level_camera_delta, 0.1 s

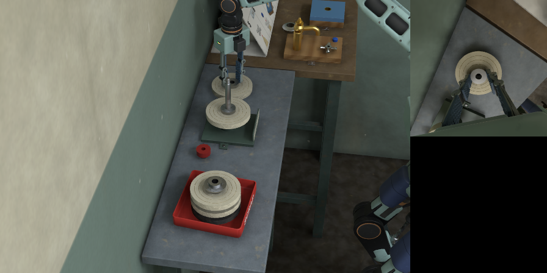R 49 1274 1760, 0 100 0, 82 0 57, 42. Base. Camera 2164, -2 65 76, 100 3 0

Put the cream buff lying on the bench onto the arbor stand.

R500490500500500500486
